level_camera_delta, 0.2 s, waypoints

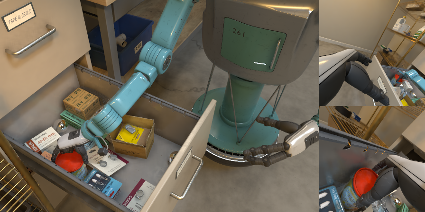R -297 787 491, -21 97 -10, -98 -21 -3, 63, tips 15 -6 125, 15 99 126, 6 45 63. L 236 544 404, -81 41 42, 46 -2 89, 96, tips 15 12 123, 21 -106 124, 4 -106 125. Camera 1335, 0 73 68, 100 0 0

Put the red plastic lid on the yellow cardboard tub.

R500507500501500486484t500509502i500491502m500500500 L500500500500500500500
